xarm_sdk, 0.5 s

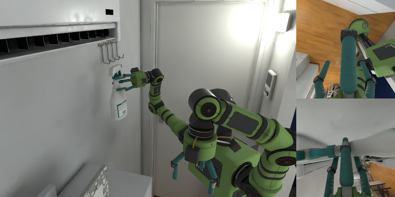R 408 -383 403, 100 0 -5, -5 -35 -94, 50. L 404 212 284, 0 0 -100, 0 -100 0, 102. Camera 747 557 707, -45 -82 -36, -88 48 1
right.set_servo_cartesian([408.0, -383.5, 403.0, -93.2, -20.3, -88.7])
right.set_gripper_position(420)
left.set_servo_cartesian([404.2, 211.8, 284.3, -180.0, 0.0, 0.0])
left.set_gripper_position(850)

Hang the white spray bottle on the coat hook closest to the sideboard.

right.set_servo_cartesian([368.5, -460.4, 449.5, -91.7, -19.8, -74.2])
right.set_gripper_position(344)
left.set_servo_cartesian([403.8, 213.3, 284.1, -180.0, 0.0, 0.0])
